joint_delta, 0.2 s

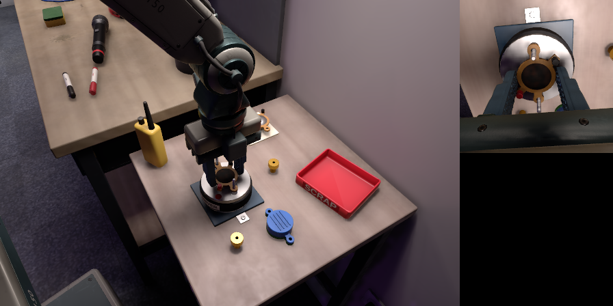R joints 11 29 -2 113 2 39 87, 513 -102 67, 0 1 -100, 98 -21 0, 45. Torso joints 360. Base. Camera 281 -396 511, 44 53 -73, 75 -66 -2

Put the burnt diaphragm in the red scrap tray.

R500500500500500500500494 B500500500
